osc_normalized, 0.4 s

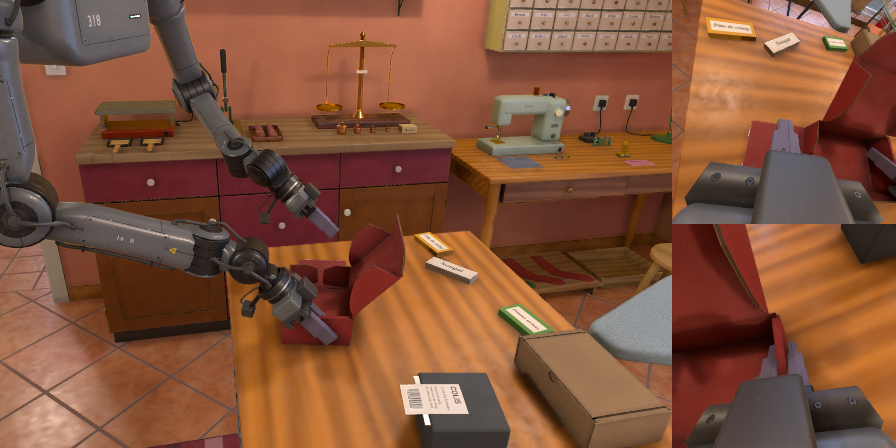R 481 -95 26, 68 8 -73, 12 -99 0, 14. L 443 189 105, 75 -7 -66, 9 -97 21, 0. Base. Camera 596 -900 624, -12 90 -42, 99 14 2

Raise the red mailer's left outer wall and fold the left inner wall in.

[0.000, 0.000, 0.000, 0.000, 0.000, 0.000, 0.73, -0.026, -0.033, -0.008, 0.015, 0.080, 0.000, 0.99, 0.000, 0.000, 0.000]
